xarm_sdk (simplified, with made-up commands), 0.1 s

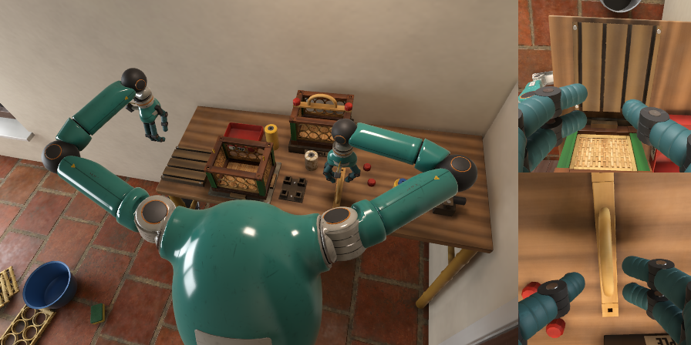R 377 -248 102, 0 -1 -100, 14 99 -1, 28, tips 0 -24 145, 12 21 147, -12 21 146. L 456 370 229, 0 0 -100, 99 -15 0, 27, tips 0 23 145, 12 -21 147, -12 -21 146. Base. Camera -303 -187 1106, 56 18 -81, 13 -98 -13
right.set_servo_cartesian([377.3, -247.7, 101.5, -179.2, 0.1, 171.9])
right.set_gripper_position(191)
right.move_thumb(0.0, -24.0, 144.8)
right.move_index(11.5, 21.4, 146.7)
right.move_middle(-11.5, 21.4, 146.3)
left.set_servo_cartesian([456.4, 370.4, 228.6, -180.0, 0.1, 81.5])
left.set_gripper_position(180)
left.move_thumb(0.0, 22.5, 145.3)
left.move_index(11.5, -21.2, 146.5)
left.move_middle(-11.5, -21.3, 146.2)
base.move(0.0, 0.0, 0.0)

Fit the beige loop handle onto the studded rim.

right.set_servo_cartesian([377.7, -247.3, 97.3, -179.2, 0.1, 171.8])
right.set_gripper_position(206)
right.move_thumb(0.0, -24.5, 145.5)
right.move_index(11.5, 23.4, 146.7)
right.move_middle(-11.5, 23.7, 147.1)
left.set_servo_cartesian([456.6, 370.2, 228.5, -180.0, 0.1, 81.5])
left.set_gripper_position(179)
left.move_thumb(0.0, 22.6, 145.2)
left.move_index(11.5, -21.7, 146.4)
left.move_middle(-11.5, -20.9, 146.1)
base.move(-0.2, 0.2, 0.0)
